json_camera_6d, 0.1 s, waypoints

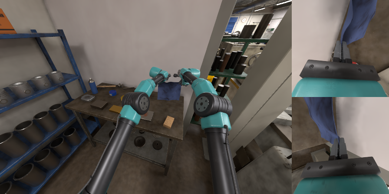R 332 -133 919, -12 20 97, 11 -97 22, 2. L 132 -150 949, 30 23 93, -10 97 -21, 2. Camera 659, 0 -83 -56
{"right": {"position": [0.332, -0.133, 0.919], "rotation": [-0.987, -0.132, -0.093, 0.109, -0.970, 0.217], "gripper": 0.002}, "left": {"position": [0.132, -0.150, 0.949], "rotation": [0.950, 0.029, -0.310, -0.098, 0.973, -0.207], "gripper": 0.002}}

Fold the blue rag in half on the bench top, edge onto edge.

{"right": {"position": [0.337, -0.135, 0.948], "rotation": [-0.990, -0.106, -0.096, 0.096, -0.990, 0.104], "gripper": 0.000}, "left": {"position": [0.132, -0.151, 0.978], "rotation": [0.947, 0.055, -0.317, -0.092, 0.990, -0.103], "gripper": 0.000}}
